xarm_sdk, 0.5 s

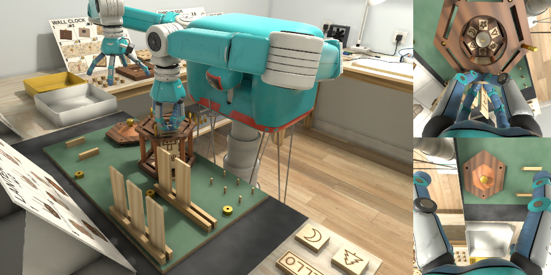R 364 -241 207, -1 0 -100, 72 -69 -1, 126, tips 0 -94 108, 94 0 109, 0 92 111, -94 0 109. L 409 79 166, 1 -1 -100, -95 -30 0, 6, tips 0 9 123, 10 0 122, 0 -10 123, -11 0 122. Base. Camera 836 662 524, -61 -63 -48, -73 68 2
right.set_servo_cartesian([364.1, -240.6, 206.6, -179.7, 0.6, 46.3])
right.set_gripper_position(850)
right.move_thumb(0.0, -93.5, 108.4)
right.move_index(94.4, 0.0, 109.3)
right.move_middle(0.0, 92.1, 110.5)
right.move_ring(-94.3, 0.0, 109.2)
left.set_servo_cartesian([408.9, 79.2, 165.7, -179.8, -0.5, -72.6])
left.set_gripper_position(39)
left.move_thumb(0.0, 9.1, 122.6)
left.move_index(9.6, 0.0, 122.4)
left.move_middle(0.0, -10.1, 122.5)
left.move_ring(-10.7, 0.0, 122.3)
base.move(0.0, 0.0, 0.0)

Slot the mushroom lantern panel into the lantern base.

right.set_servo_cartesian([364.0, -240.6, 206.6, -179.7, 0.6, 46.3])
right.move_thumb(0.0, -93.6, 108.3)
right.move_index(94.8, 0.0, 108.7)
right.move_middle(0.0, 94.0, 108.8)
right.move_ring(-94.6, 0.0, 108.8)
left.set_servo_cartesian([409.0, 79.0, 153.3, -179.4, -0.6, -72.6])
left.set_gripper_position(0)
left.move_thumb(0.0, -0.9, 116.6)
left.move_index(-3.3, 2.0, 115.5)
left.move_middle(0.0, 3.9, 114.5)
left.move_ring(1.4, 2.0, 115.2)
